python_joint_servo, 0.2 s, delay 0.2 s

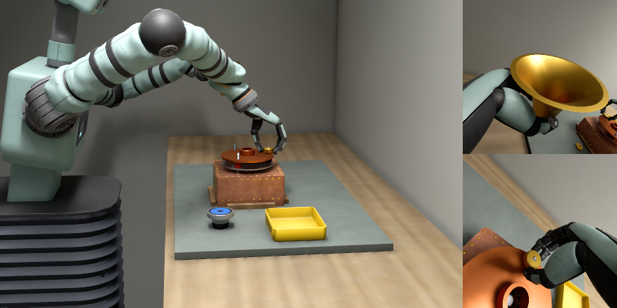R joints 130 55 -115 107 -123 68 -106, 568 -125 980, -1 -1 -100, 99 -14 0, 22, tips 13 24 103, 21 60 105, 5 59 106. L joints 17 75 13 106 140 -57 50, 498 303 1079, 0 -95 -31, -100 0 0, 28, tips 13 -19 104, 20 -58 105, 5 -60 105. Torso joints 187. Base. Camera 350 -1661 1363, 8 97 -25, 100 -9 -1
right.servo_j([2.271, 0.966, -2.006, 1.871, -2.139, 1.181, -1.854])
right.gripper.move(0.022)
right.move_thumb(0.013, 0.024, 0.103)
right.move_index(0.021, 0.060, 0.105)
right.move_middle(0.005, 0.059, 0.106)
left.servo_j([0.295, 1.301, 0.233, 1.851, 2.444, -0.991, 0.878])
left.gripper.move(0.028)
left.move_thumb(0.013, -0.019, 0.104)
left.move_index(0.020, -0.058, 0.105)
left.move_middle(0.005, -0.060, 0.105)
torso.move(0.187)
base.move(0.000, 0.000, 0.000)

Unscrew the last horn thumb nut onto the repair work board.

right.servo_j([2.305, 0.659, -2.060, 1.556, -1.987, 1.752, -1.424])
right.gripper.move(0.027)
right.move_thumb(0.014, 0.022, 0.103)
right.move_index(0.020, 0.060, 0.105)
right.move_middle(0.005, 0.061, 0.105)
left.servo_j([0.297, 1.302, 0.231, 1.851, 2.444, -0.990, 0.879])
left.gripper.move(0.013)
left.move_thumb(0.015, -0.032, 0.101)
left.move_index(0.020, -0.051, 0.104)
left.move_middle(0.005, -0.054, 0.103)
